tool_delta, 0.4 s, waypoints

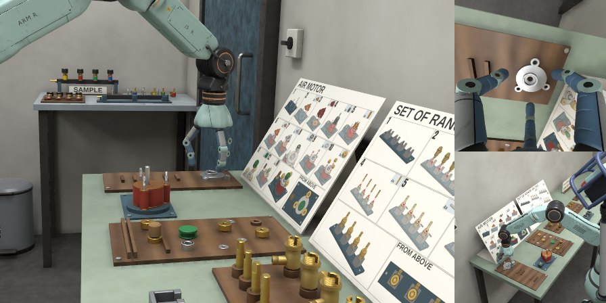R -25 322 1324, 0 100 0, 100 0 -9, 80, tips 0 -49 147, 42 24 146, -42 24 147. Base. Camera 364, 1 22 98, 100 -4 0

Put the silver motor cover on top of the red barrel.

R499503527500500500500i500500501m500500500 B500500500
